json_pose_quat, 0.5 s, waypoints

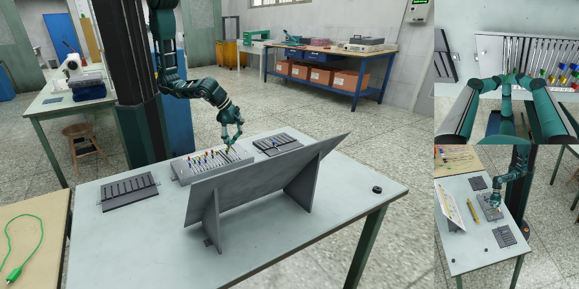R 343 -87 908, 1 0 -100, -97 -26 -1, 2, tips 0 -9 152, 9 5 151, -7 4 151. Base. Camera 568 -937 1375, -28 83 -48, 96 28 -6
{"arm": {"position": [0.343, -0.087, 0.908], "rotation": [0.002, -0.794, 0.608, -0.006], "gripper": 0.002, "thumb": [0.000, -0.009, 0.152], "index": [0.009, 0.005, 0.151], "middle": [-0.007, 0.004, 0.151]}, "base": [0.000, 0.000, 0.000]}

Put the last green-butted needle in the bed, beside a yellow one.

{"arm": {"position": [0.309, -0.118, 0.890], "rotation": [0.000, -0.789, 0.614, -0.005], "gripper": 0.000, "thumb": [0.000, -0.004, 0.149], "index": [0.005, 0.000, 0.148], "middle": [-0.006, 0.003, 0.151]}}
